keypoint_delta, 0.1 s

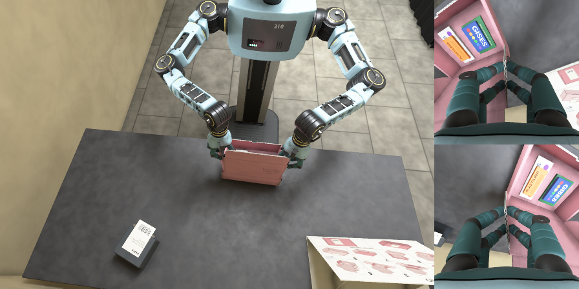R -9 855 419, 3 99 -13, 97 0 23, 0, tips 18 -7 130, 19 6 130, -19 10 130, -19 -4 131. L 247 853 380, -7 99 -12, 85 0 -53, 0, tips 19 5 129, 19 -9 128, -19 -7 130, -19 6 129. Base. Camera 1807, -2 88 47, 100 3 0

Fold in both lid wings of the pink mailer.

R512501505494499498495499490t500514493i500480489m500478488r500523486 L488500508508499498504499490t500490495i500513493m500519489r500483490 B500500500
